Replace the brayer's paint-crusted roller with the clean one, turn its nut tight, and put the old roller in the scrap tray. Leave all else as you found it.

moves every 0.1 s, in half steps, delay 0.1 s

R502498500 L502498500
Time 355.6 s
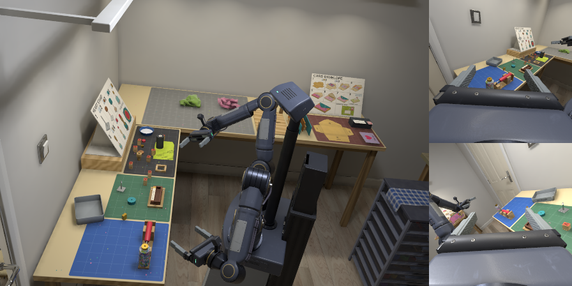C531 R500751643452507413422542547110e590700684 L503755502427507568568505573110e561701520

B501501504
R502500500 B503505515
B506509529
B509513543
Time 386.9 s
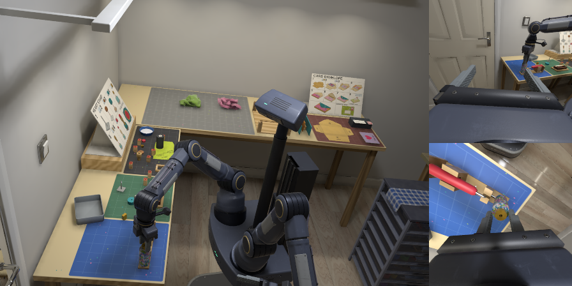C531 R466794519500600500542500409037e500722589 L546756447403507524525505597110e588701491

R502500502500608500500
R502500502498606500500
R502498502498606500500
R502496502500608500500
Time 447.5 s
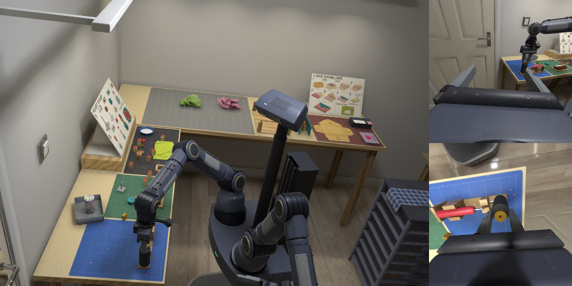C531 R466795519500600500519500402037e495725591 L546755447403507524525505597110e588701491

R502500502500392500500e481518507
R501500504500390500500
R502498502500392500500
R502498502500392500500
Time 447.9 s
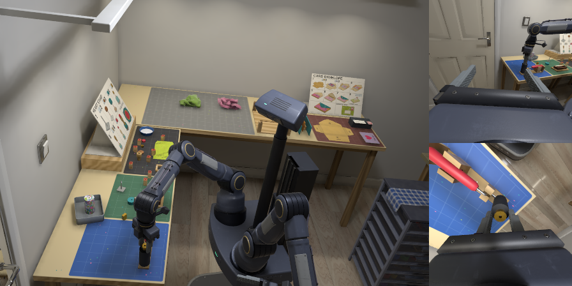C531 R466795519500600500579500439037e492728593 L546756447403507524525505597110e588701491

R502498502500392500500e483520504
R502500502500392500500
R500500502500392500500
R502498502500392502500
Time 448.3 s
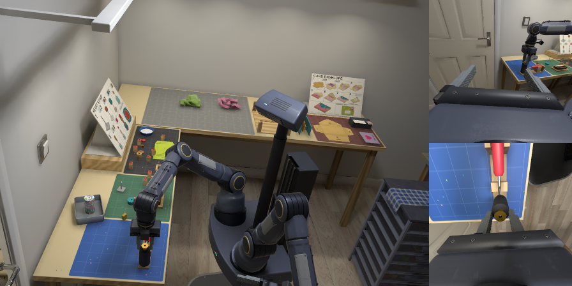C531 R467795519500600500596500526037e488732594 L546755447403507524525505597110e588701491

R502498502500390500500e485518504
R502498502500392500500
R500500502500392500500
R502500502500390500500
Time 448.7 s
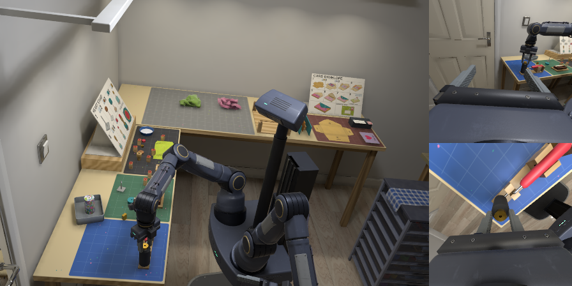C531 R466795519500600500545500589037e486736595 L546755447403507524525505597110e588701491

R502498502500390500500e488520502
R502498502498392500500
R502500502500400500500
R502498502500438502500
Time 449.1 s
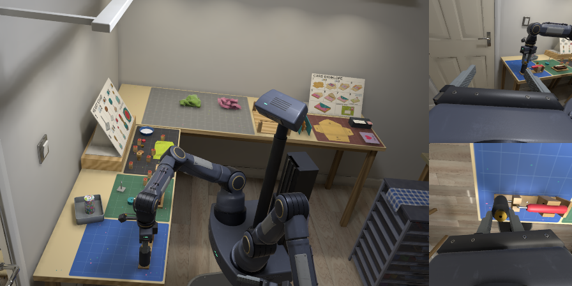C531 R466795519501600500464500593037e483739595 L546755447403507524525505597110e588701491

hold
hold
R502498502500500500463
hold
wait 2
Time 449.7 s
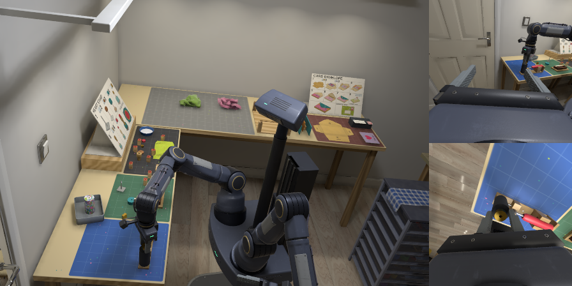C531 R467795519500600500448500585037e483739595 L546755447403507524525505597110e588701491

hold
hold
hold
hold
R500498502500546500500
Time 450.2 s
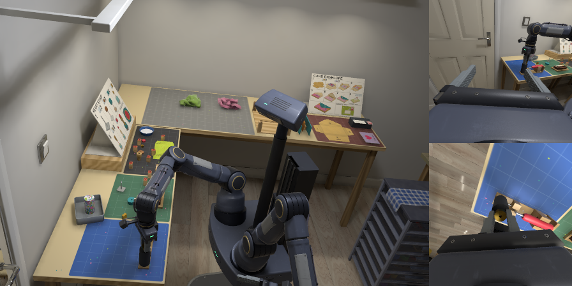C531 R467795519500600500448500586026e483739595 L546755447403507524525505597110e588701491

R500498502500592500500e507492497
R502500502500608500500
R502500502500608500500
R502500502500608500500
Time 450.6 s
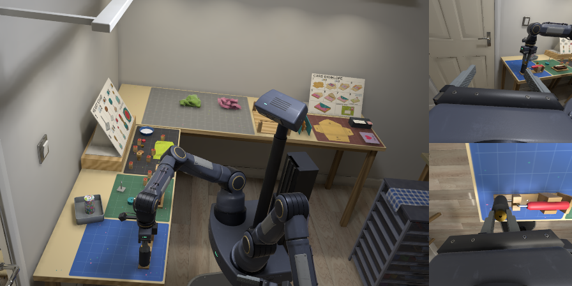C531 R466795519500600500511500599026e485736595 L546755447403507524525505597110e588701491

R502500502500608500500e509488497
R502500502500606500500
R502500502500608500500
R502500502500608500500
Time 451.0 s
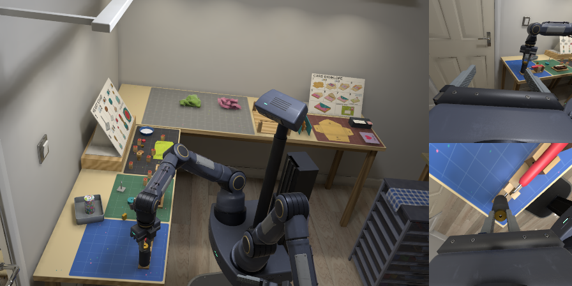C531 R466795519500600500581500559025e488733594 L546755447403507524525505597110e588701491

R501500504500608500500e511490496
R501500504500608500500
R501500504500608500500
R502500502500610500500
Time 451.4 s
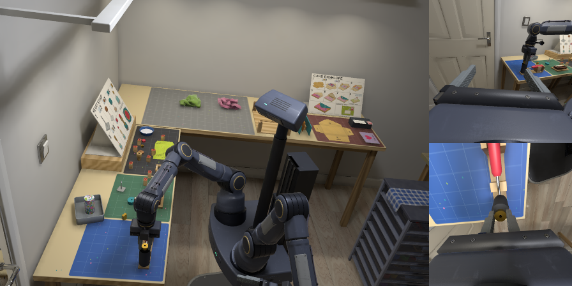C531 R466795519500600500600500491025e490730594 L546756447403507524525504597110e588701491

R502498502500610500500e511488492
R502498502500608500500
R502500502500610500500
R502500502500608500500
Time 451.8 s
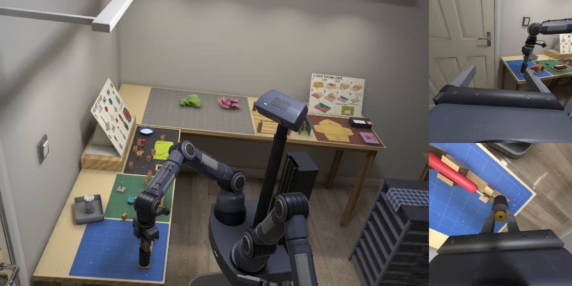C531 R466795519500600500559500420024e493727592 L546755447403507524525505597110e588701491

R502500502500608500500
R502500502500606500500
R502500502500608500500e513492492
R502500502500608500500
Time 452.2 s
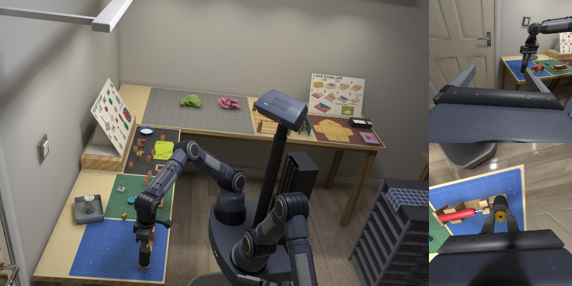C531 R466795519500600500471500404024e498723589 L546756447403507524525505597110e588701491

R502500502498608500500
R502500502500610500500
R502500502500608500500
R502500502500610500500
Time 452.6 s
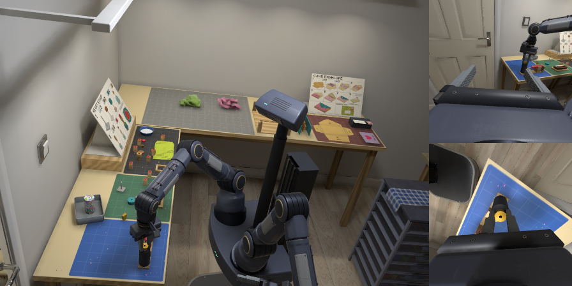C531 R466795519500600500410500457024e503721586 L546755447403507524525505597110e588701491

R504500503500600500513e513494492
R504500503498564500500
hold
hold
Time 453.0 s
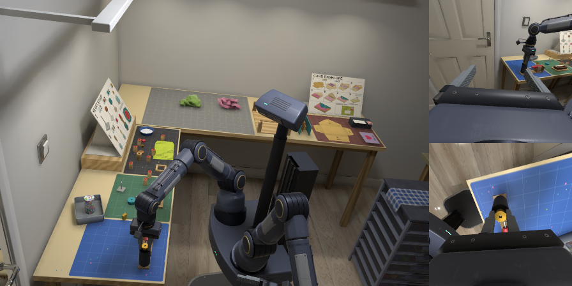C531 R467795519500600500401500515025e505719586 L546755447403507524525505597110e588701491

R500498502500500500500
hold
hold
hold
